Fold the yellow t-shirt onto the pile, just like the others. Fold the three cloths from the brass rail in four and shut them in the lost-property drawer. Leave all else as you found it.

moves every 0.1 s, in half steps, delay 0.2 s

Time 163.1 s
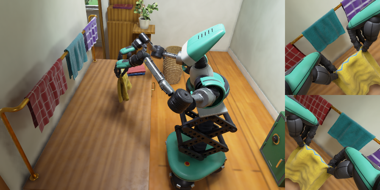C536 R473657558476596484407473477000t516537626i522553626m505552627r488547622l472550609e536668634 L472656526475596514593527476001t516464626i521447626m505447626r487453622l472451609e551645446

R500498500498500506500 L500498500502500506500
R498496500496502510500 L498496500502500510500
R498496502496502516500 L498496500504500516500
R496494502494500522500 L496496500506500520500
R494496502492500526500 L494496498508498524500
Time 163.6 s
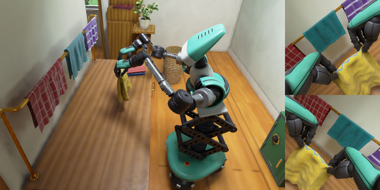C536 R472657558472594483408469478000t516538626i522553626m505552627r488547622l472550609e537669636 L471655526471594516592532476001t516464625i521447626m505447626r487453622l472451609e552646444

R494494500492502526500 L494496498508498526500
R494494502492502526500 L494496500508500528500
R494496500492502528500 L494496500508500528500
R492496502492502528500 L494496498508500528500
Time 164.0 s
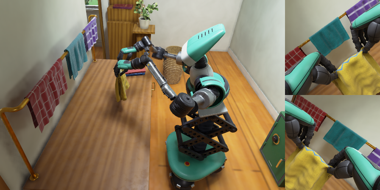C536 R470656558456587479415452480000t516538626i522553626m505553627r488547622l472550609e539674640 L469654526455587520585548479001t516463625i521447626m505447626r487453622l472451609e555650440

R494496500492500528500 L494496500508500526500
R494496502492500526500e514518520 L494496500508500526500
R496496500492500524500i498480491 L494496500506500524500e506514492
R496496502494500520500 L496496498506498520500
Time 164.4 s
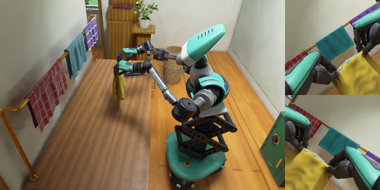C536 R468655558440576475426435484000t516538626i522554626m505553627r488547622l472550609e542679643 L467653526440576525574565483001t516463625i522447626m505447626r487453622l472451609e556655437

R496498500496500514500 L498496500504500514500
R498498500
hold
L500500500
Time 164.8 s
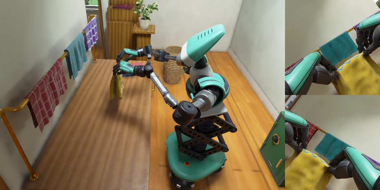C536 R467654558431567473434426486000t515538625i519554626m505553627r488547622l472550609e544681645 L466652526431567528566574485001t516463625i522447626m505447626r487453622l472451609e557657436

hold
hold
hold
hold
